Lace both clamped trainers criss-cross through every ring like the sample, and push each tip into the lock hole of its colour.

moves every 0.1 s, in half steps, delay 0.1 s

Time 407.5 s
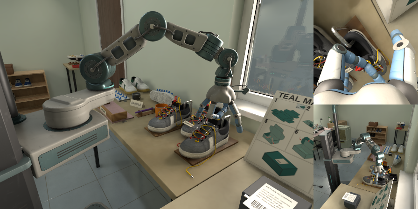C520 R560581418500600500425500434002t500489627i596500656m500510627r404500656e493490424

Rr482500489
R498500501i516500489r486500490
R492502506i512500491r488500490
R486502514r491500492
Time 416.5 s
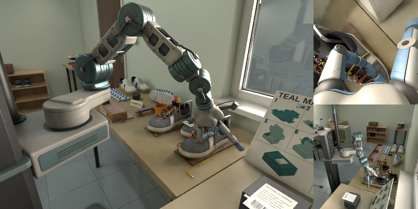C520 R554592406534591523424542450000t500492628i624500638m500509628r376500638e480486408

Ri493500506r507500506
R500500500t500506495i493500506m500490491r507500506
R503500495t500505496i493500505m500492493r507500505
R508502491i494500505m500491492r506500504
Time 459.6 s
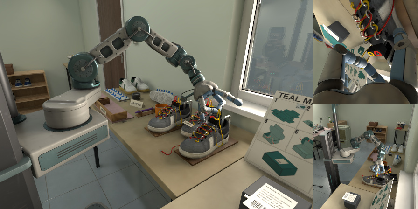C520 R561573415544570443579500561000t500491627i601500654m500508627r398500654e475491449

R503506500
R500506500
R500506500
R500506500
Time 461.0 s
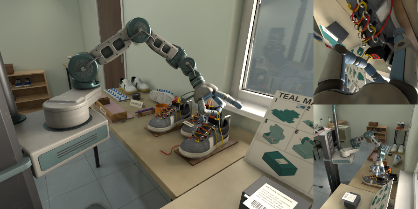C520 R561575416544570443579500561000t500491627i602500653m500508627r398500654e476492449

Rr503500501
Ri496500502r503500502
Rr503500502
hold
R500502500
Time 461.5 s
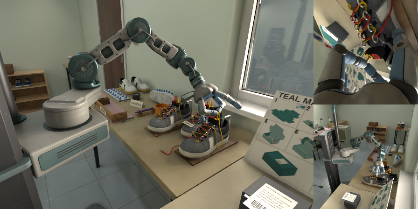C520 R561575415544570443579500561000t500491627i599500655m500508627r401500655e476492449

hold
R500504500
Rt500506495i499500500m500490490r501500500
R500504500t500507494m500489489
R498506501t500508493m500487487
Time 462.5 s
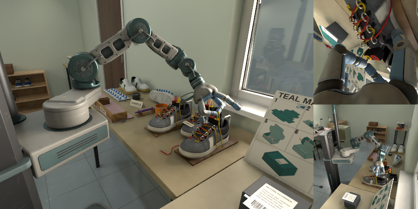C520 R561576416544570443579500561000t500491627i597500656m500508627r403500656e476492450

hold
hold
hold
R500506500505500503500t500505495m500491491
R500506500511500509500t500500501m500499500
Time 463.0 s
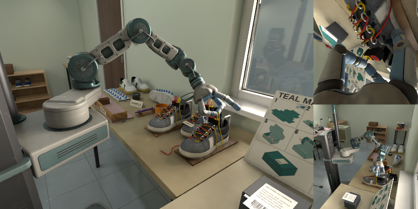C520 R561576416544570444579500561000t500491627i597500656m500508627r403500656e477492450

R499504498518500516500t500498500m500502500
R502500499525500521500t500495500m500505500
R502494496532502523500t500493500i508500496m500507500r492500496
R502492496539500528500t500495500i514500492r483500490
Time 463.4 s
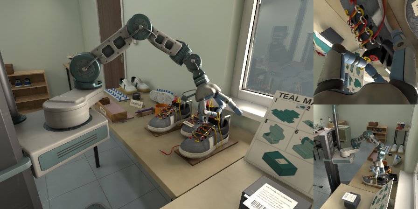C520 R561577416534582455579500561004t500488627i597500655m500511627r403500656e478489445

R502490496547500534500i519500488r482500489
R503488497552500540500i515500490r483500488e550500426
R502490499551500538500i510500493r488500491
R500492497541500531500i506500496
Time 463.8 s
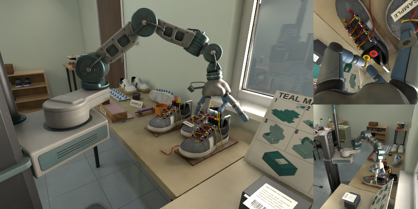C520 R560576417511598485579500561012t500485627i616500644m500515628r383500644e485486433

R499494496525500518500i505500497r495500496
Ri505500496
hold
hold
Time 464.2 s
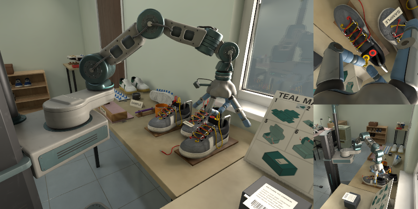C520 R560575417500600500579500561012t500485627i622500640m500515628r376500638e491488423

Ri501500499
R500500500
hold
hold
R500498503
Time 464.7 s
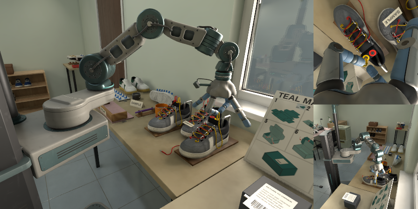C520 R560575417500600500579500561012t500485627i624500639m500515628r376500638e491488423

R498498504
hold
hold
hold
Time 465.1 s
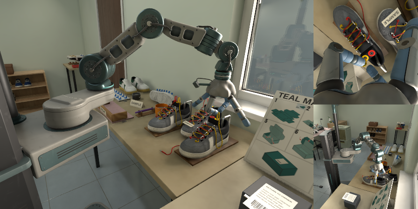C520 R559575418500600500579500561012t500485627i624500639m500515628r376500638e491487424

Rt500505500m500495500
hold
Rt500505500m500495500
Rt500505500m500495500
Rt500505500m500495500
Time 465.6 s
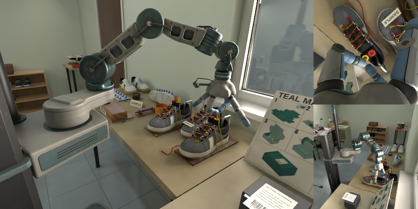C520 R559575417500600500579500561003t500489627i624500639m500511628r376500638e491487423

Rt500505500m500495500
Rt500500499m500497499
Rt500505495i499500501m500491492r502500502
Rt500507493i496500503m500489489r504500504
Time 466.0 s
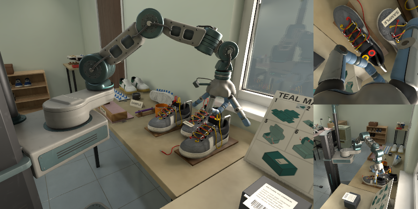C520 R559575417500600500579500561000t500492629i624500639m500509630r376500638e491487423

Rt500506495i495500504m500491492r505500504
Rt500507494i495500504m500491491
R502502499i493500505m500490491r504500503
R500504497500498500500i494500505m500490490r506500505
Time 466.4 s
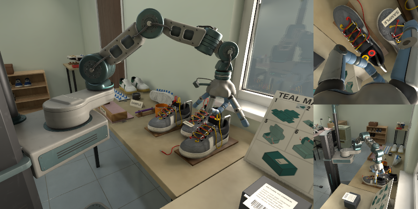C520 R559575417500600500579500561000t500492628i619500642m500508629r381500642e491487423

R500508497
R500512500t500508493i495500503m500489489r506500504
R500514500r501500500
R500516500
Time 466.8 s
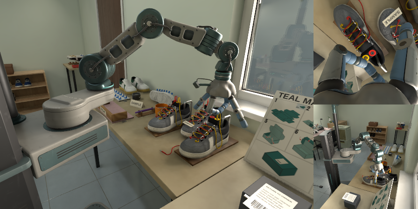C520 R560575417500600500579500561000t500492628i613500647m500509628r387500647e491488423

R500520500t500508493i498500502m500487489r503500502
R500520500
R498518501t500509493i498500502m500487488r505500503
R500520500
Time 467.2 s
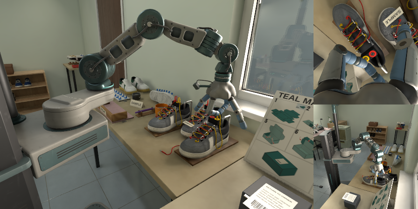C520 R560577417501600500579499561000t500492627i610500649m500509628r389500648e492488423

R500524500t500510492m500486487r503500502
R500526500
Rt500510492m500485487r502500501
R500526500
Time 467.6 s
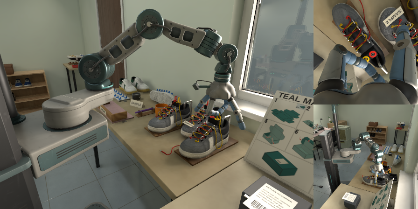C520 R560577417501600500579499561000t500492626i609500650m500509627r393500651e492488423

Ri499500500m500484486r502500501
hold
Rt500511492i498500501m500483486r502500501
Ri495500503m500483485r502500501
Rt500509493i498500501m500485487r499500500
R501522502t500502497i507500496m500493494r491500495
R500518500t500494501i514500490m500503500r486500491
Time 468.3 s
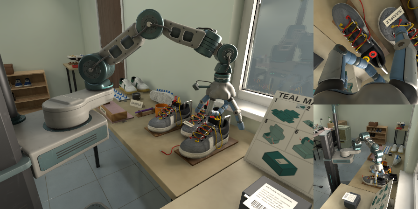C520 R560577417501600500579499561000t500492626i605500652m500509626r396500652e491488423

R500512500t500492502i514500490m500507502r486500490
R499504498t500492504i509500493m500509504r488500490
R499492498t500495502i507500494m500508504r492500493
R500482500t500499501i505500495m500503502
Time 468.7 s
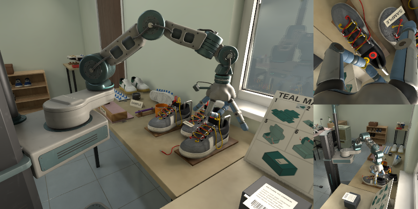C520 R560578417500600500579500561010t500485627i619500643m500514626r381500642e492489423

R501478502m500500501
R501472502m500499500
R500468500m500499499
R500472500
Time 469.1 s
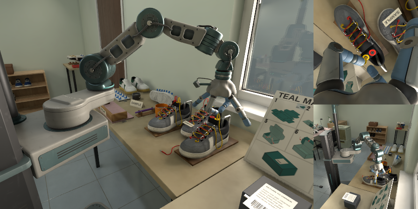C520 R560575417500600500579500561014t500484628i623500639m500517628r377500638e491487423

R500480500
R500490500
R500496500
hold
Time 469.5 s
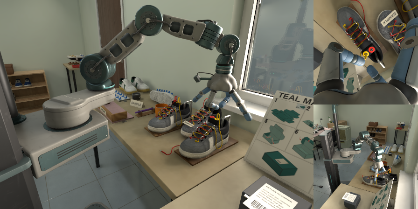C520 R560569417500600500579500561014t500484628i624500638m500517627r376500638e490485423

hold
hold
hold
Ri502500498r498500498
hold
Ri502500498
Rr499500499
Rr499500499
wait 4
R487498497
R469496494
